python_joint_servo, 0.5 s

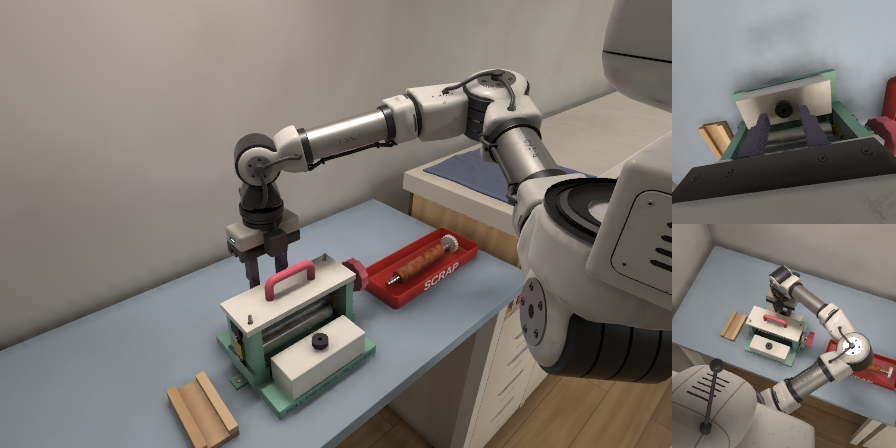R joints 48 107 -96 112 -77 78 63, 693 68 107, 0 1 -100, -1 -100 -1, 42. Torso joints 658. Base. Camera 182 360 555, 65 -57 -50, -66 -75 0
arm.servo_j([0.830, 1.859, -1.683, 1.961, -1.337, 1.356, 1.103])
arm.gripper.move(0.042)
torso.move(0.658)
base.move(0.000, 0.000, 0.000)

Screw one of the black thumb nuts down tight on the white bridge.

arm.servo_j([0.825, 1.849, -1.702, 1.964, -1.355, 1.341, 1.124])
